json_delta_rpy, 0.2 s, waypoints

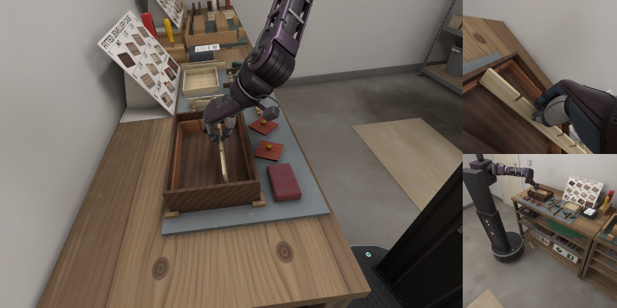R 470 -360 976, 2 -19 -98, 95 -30 7, 1, tips 12 33 105, 20 46 106, 6 47 105, -8 35 49, -18 34 45. Base. Camera 576 60 1319, -22 -70 -68, -93 36 -7

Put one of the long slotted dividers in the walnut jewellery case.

{"arm": {"position": {"x": 0.5, "y": 0.2, "z": -11.6}, "rotation": {"roll": -0.4, "pitch": 2.0, "yaw": 0.0}, "grip": 0.00, "thumb": {"thumb_x": 0.8, "thumb_y": 7.5, "thumb_z": -2.1}, "index": {"index_x": -0.7, "index_y": -3.2, "index_z": -1.0}, "middle": {"middle_x": -0.8, "middle_y": -3.4, "middle_z": -1.6}, "ring": {"ring_x": 0.0, "ring_y": 0.1, "ring_z": -0.1}, "little": {"little_x": 0.2, "little_y": 0.0, "little_z": -0.1}}}
